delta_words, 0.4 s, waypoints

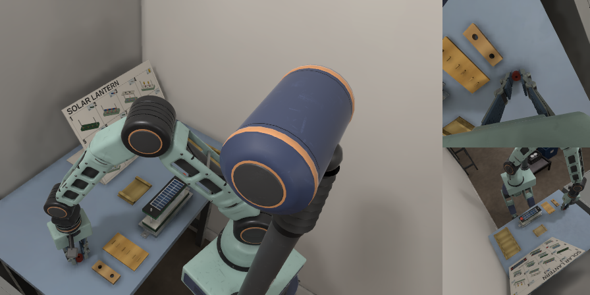R -284 1000 489, -1 100 0, -80 -1 -60, 21. Base. Camera 1025, 11 70 71, 99 -15 0

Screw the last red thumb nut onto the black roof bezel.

R right 4 up 62 away 1 ccw 21 close 21 B500500500
